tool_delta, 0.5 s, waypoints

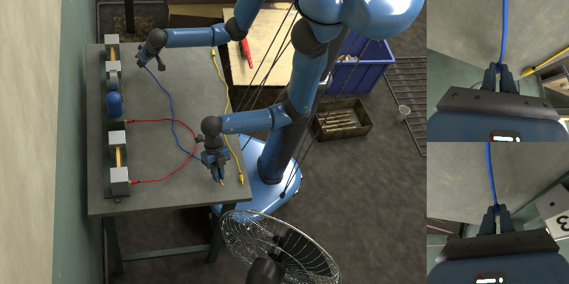R -156 1387 1304, -32 91 27, -65 0 -76, 14. L 172 1393 770, 21 91 -36, 86 0 51, 14. Base. Camera 1439, 9 83 55, 99 -11 0

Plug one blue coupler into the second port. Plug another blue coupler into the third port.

R498495484492500482486 L516468455518500540486
